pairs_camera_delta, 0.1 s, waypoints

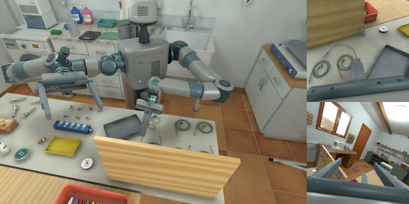R -224 20 488, 52 63 -58, -82 16 -55, 128. L -52 160 844, -23 97 7, -93 -24 26, 0. Camera 750, 1 -74 -67

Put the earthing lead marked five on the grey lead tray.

R: position x=-1 y=+0 z=+0 rotation rx=-0.1 ry=+0.0 rz=+0.0 | L: position x=+2 y=-41 z=-66 rotation rx=+0.3 ry=-0.1 rz=+0.1
